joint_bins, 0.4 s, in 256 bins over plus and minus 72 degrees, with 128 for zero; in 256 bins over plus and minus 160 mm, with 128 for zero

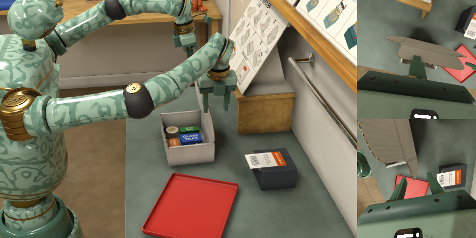R joints 109 15 -78 49 136 -123 -10, 645 -124 231, 0 16 -99, 100 -1 0, 52. L joints 126 14 -99 66 141 -111 86, 609 82 292, 18 -1 -98, -1 -100 0, 0. Torso joints 244. Base. Camera 350 -1391 933, 12 86 -50, 99 -15 -3

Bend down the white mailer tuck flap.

128 129 128 130 128 128 129 121 124 137 126 152 117 140 137 0 128 128 128 128
